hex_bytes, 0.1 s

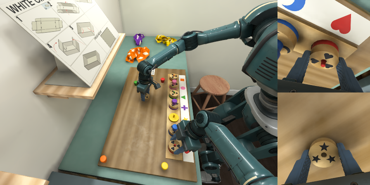R 1 625 557, -1 100 -1, -48 -1 -87, 49. L 122 606 243, -41 91 -3, 9 0 -100, 49. Base. Camera 658, -5 73 69, 100 6 0

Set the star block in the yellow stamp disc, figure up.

82280B7807FF8017AAA517FB8007F480080080072C800800800
